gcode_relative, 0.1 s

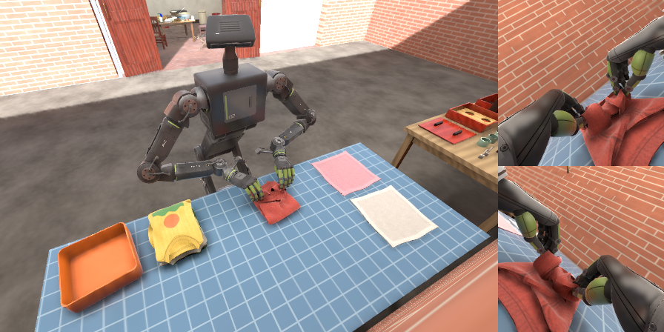R 374 -66 835, 64 27 -72, 66 29 69, 0, tips 16 38 126, 23 54 127, 4 53 127, -13 47 122, -27 49 109. L 376 53 840, 63 -29 -72, -66 30 -69, 0, tips 18 -49 123, 21 -64 126, 4 -49 125, -13 -49 122, -28 -51 110. Base. Camera 902 -438 1607, -63 38 -68, 51 86 0

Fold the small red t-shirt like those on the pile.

T1 G91 G1 X1.5 Y0.1 Z-0.4
